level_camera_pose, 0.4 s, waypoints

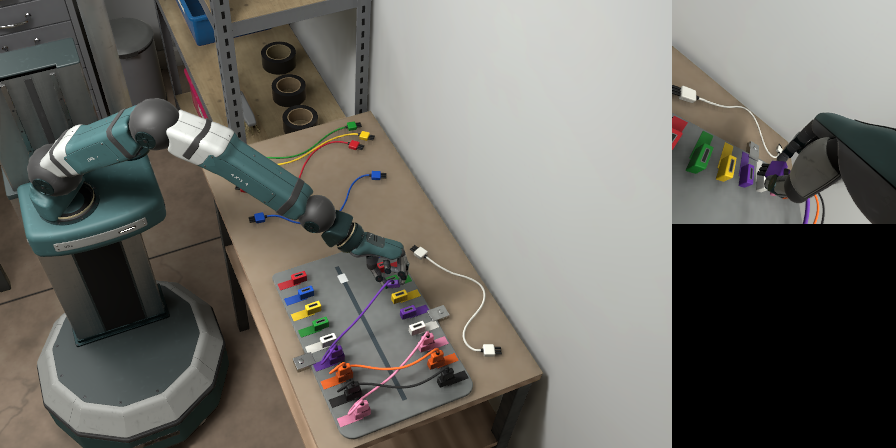R 119 1319 961, 24 94 -25, 97 -25 -3, 11, tips 16 28 124, 15 63 125, 6 45 62. Base. Camera 1434, 0 76 65, 100 0 0
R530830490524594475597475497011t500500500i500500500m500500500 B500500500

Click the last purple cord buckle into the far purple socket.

R534830489521589459597486520000t501515496i502485495
